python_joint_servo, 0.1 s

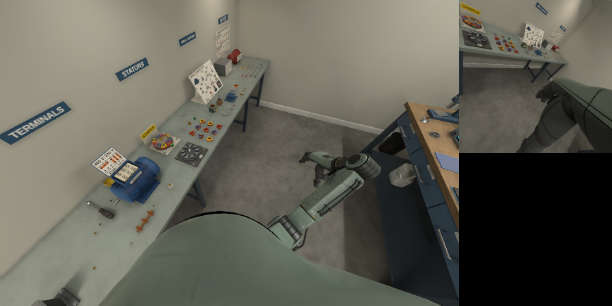R joints 67 30 96 35 -106 -51, 410 -472 302, 0 0 -100, 100 0 0, 115, tips 19 -13 148, 27 125 149, 5 126 150, -16 126 145. Torso joints 782. Base. Camera 104 -15 955, 60 -11 -79, -19 -98 0
arm.servo_j([1.171, 0.518, 1.680, 0.615, -1.854, -0.889])
arm.gripper.move(0.115)
arm.move_thumb(0.019, -0.013, 0.148)
arm.move_index(0.027, 0.125, 0.149)
arm.move_middle(0.005, 0.126, 0.150)
arm.move_ring(-0.016, 0.126, 0.145)
torso.move(0.782)
base.move(0.000, 0.000, 0.000)

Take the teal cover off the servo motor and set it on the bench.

arm.servo_j([1.171, 0.517, 1.681, 0.615, -1.854, -0.889])
base.move(0.014, 0.001, 0.107)
